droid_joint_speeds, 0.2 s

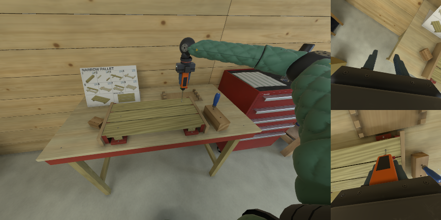R joints 102 46 -95 98 -81 93 49, 806 -241 229, -2 -1 -100, 4 -100 1, 42. L joints 83 110 -66 129 -98 77 41, 499 661 303, 51 18 -84, 34 -94 0, 46. Torso joints 602. Base. Head -9 39. Camera 141 -10 552, 76 -12 -63, -16 -99 0

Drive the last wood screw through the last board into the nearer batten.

[0.00, 0.00, 0.00, 0.00, 0.00, 0.00, 0.00, 0.71, 0.00, 0.00, 0.00, 0.00, 0.00, 0.00, 0.00, 0.58, 0.000, 0.000, 0.000, 0.00, 0.00, 0.00]
